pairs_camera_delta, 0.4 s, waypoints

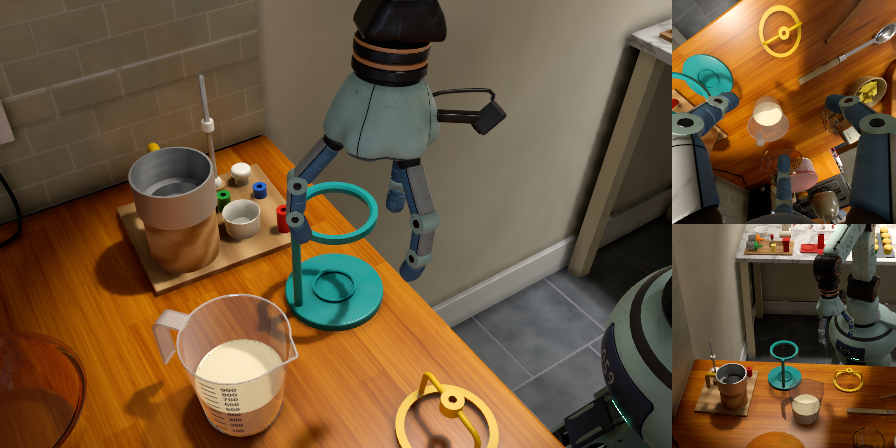R 30 6 620, -8 84 54, -44 46 -77, 105, tips 0 -64 147, 51 30 147, -51 29 147. Base. Camera 713, 0 -74 -67

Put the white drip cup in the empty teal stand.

position x=-29 y=-26 z=+52 rotation rx=-13.5 ry=+23.0 rz=+20.7 grip=-23 thumb thumb_x=+0 thumb_y=+13 thumb_z=+0 index index_x=-10 index_y=-7 index_z=+0 middle middle_x=+10 middle_y=-6 middle_z=+0
